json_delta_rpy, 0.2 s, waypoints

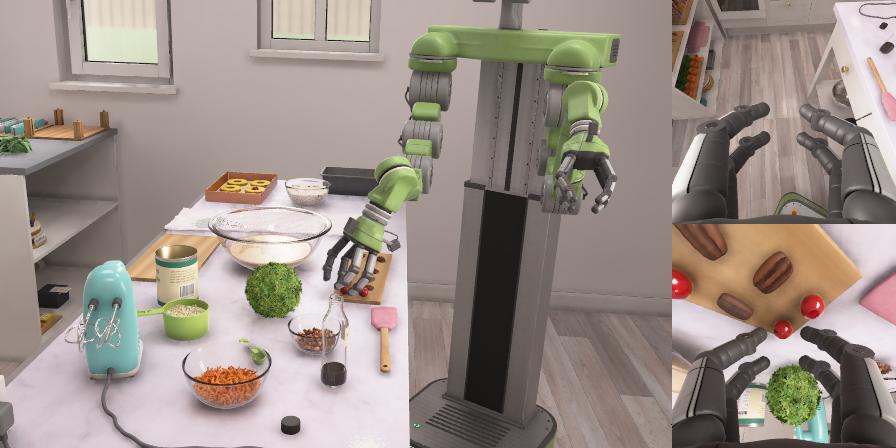R 729 -24 949, 44 -23 -87, 45 89 0, 35, tips 18 -25 147, 18 26 147, -18 25 146, -18 -25 146. L 475 386 1155, 64 30 -71, 43 -90 0, 31, tips 18 24 147, 18 -23 147, -18 -24 147, -18 23 147. Base. Camera 1854 785 1519, -77 -56 -30, -60 80 3

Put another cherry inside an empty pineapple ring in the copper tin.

{"right": {"position": {"x": -0.6, "y": -0.6, "z": -1.3}, "rotation": {"roll": 0.0, "pitch": 0.0, "yaw": 0.1}, "grip": 0.27, "thumb": {"thumb_x": 0.0, "thumb_y": -0.5, "thumb_z": 0.0}, "index": {"index_x": 0.0, "index_y": 0.7, "index_z": 0.0}, "middle": {"middle_x": 0.0, "middle_y": 0.1, "middle_z": -0.1}, "ring": {"ring_x": 0.0, "ring_y": -0.1, "ring_z": -0.1}}, "left": {"position": {"x": 0.1, "y": 0.0, "z": -0.1}, "rotation": {"roll": 0.1, "pitch": 0.0, "yaw": 0.0}, "grip": 0.24, "thumb": {"thumb_x": 0.0, "thumb_y": 0.1, "thumb_z": 0.0}, "index": {"index_x": 0.0, "index_y": 0.3, "index_z": 0.5}, "middle": {"middle_x": 0.0, "middle_y": -0.7, "middle_z": 0.2}, "ring": {"ring_x": 0.0, "ring_y": 0.3, "ring_z": 0.3}}, "base": {"forward": -0.1, "left": -0.2, "turn_left": 0.0}}
